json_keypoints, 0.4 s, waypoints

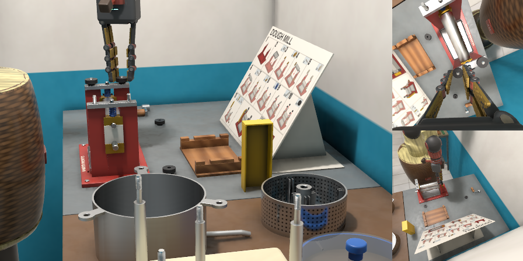R 397 58 201, 0 0 -100, -88 48 0, 27. Camera 126 -1412 523, 28 91 -30, 95 -30 -1
{"arm": {"points": [396.1, 57.4, 321.0, 417.3, 46.6, 201.1, 375.9, 69.2, 201.0]}}

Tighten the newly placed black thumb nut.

{"arm": {"points": [395.5, 57.5, 321.6, 401.3, 38.6, 201.5, 392.3, 77.7, 201.6]}}
